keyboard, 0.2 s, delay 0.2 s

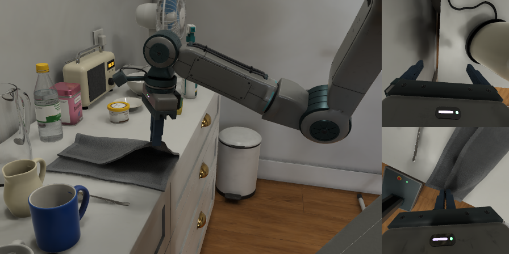R -70 368 773, -8 100 2, -36 -5 93, 4. L -420 307 -5, 0 100 0, 22 0 98, 110. Camera 1266, 1 40 92, 100 -3 0

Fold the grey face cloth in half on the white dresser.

R> f17 s7 q3 l1 x4
